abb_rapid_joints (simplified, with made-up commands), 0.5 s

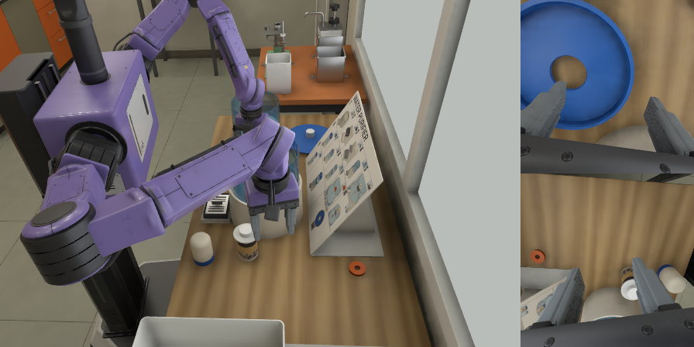R joints 150 71 38 117 -38 -108 -25, 429 -334 251, 0 0 -100, -99 -12 0, 58. L joints 135 28 25 123 -54 -48 -40, 409 187 86, 0 0 -100, 92 -39 -1, 94. Torso joints 677. Base. Camera 394 -883 850, 2 77 -63, 100 -7 -5
T_ROB_R: MoveAbsJ [150.1,71.2,38.4,117.0,-38.1,-107.8,-25.3], v10, fine, tool0;
T_ROB_R: g_MoveTo 58.2;
T_ROB_L: MoveAbsJ [135.3,27.7,24.9,122.6,-53.7,-47.6,-40.2], v10, fine, tool0;
T_ROB_L: g_MoveTo 93.7;
Set_torso [677.5];
Set_base [0.0,0.0,0.0];

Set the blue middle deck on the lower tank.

T_ROB_R: MoveAbsJ [150.0,71.2,38.4,116.9,-38.1,-107.7,-25.3], v10, fine, tool0;
T_ROB_L: MoveAbsJ [131.7,26.7,24.3,121.7,-58.4,-44.3,-38.4], v50, fine, tool0;
